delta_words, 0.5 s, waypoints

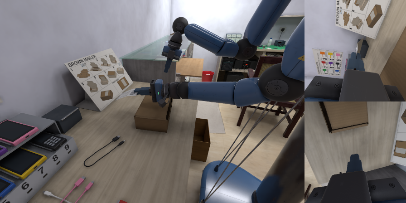R 70 252 770, -28 96 4, -94 -28 20, 0. L -80 299 606, -97 10 21, 9 100 -2, 0. Base. Camera 1266, -2 51 86, 100 3 0

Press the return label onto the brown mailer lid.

R left 59 down 34 near 35 tipnear 1 tipright 7 open 1 L right 110 down 11 away 13 tipaway 0 close 1 B500500500
